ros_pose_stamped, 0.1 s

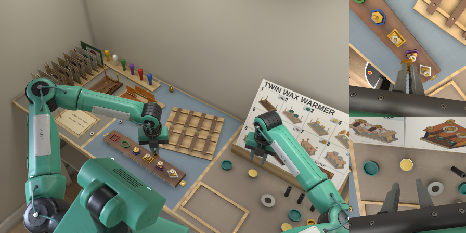R 603 -279 130, 0 0 -100, 0 -100 0, 32. L 503 108 123, 1 -1 -100, 40 -91 1, 6. Base. Camera -198 -264 1166, 63 26 -73, 37 -93 -1
right_pose: {position: {x: 0.6029, y: -0.2789, z: 0.1304}, orientation: {x: 1.000, y: 0.001, z: 0.001, w: 0.001}}
right_gripper: {position: 0.0317}
left_pose: {position: {x: 0.5027, y: 0.1076, z: 0.1230}, orientation: {x: 0.978, y: 0.206, z: 0.003, w: 0.006}}
left_gripper: {position: 0.0062}
base: {forward: 0.0000, left: 0.0000, turn_left: 0.000}

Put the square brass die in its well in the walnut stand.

right_pose: {position: {x: 0.6028, y: -0.2789, z: 0.1304}, orientation: {x: 1.000, y: 0.001, z: 0.001, w: 0.001}}
left_pose: {position: {x: 0.5191, y: 0.1598, z: 0.1231}, orientation: {x: 0.968, y: 0.249, z: 0.004, w: 0.005}}
left_gripper: {position: 0.0000}
base: {forward: 0.0000, left: -0.0001, turn_left: 0.000}
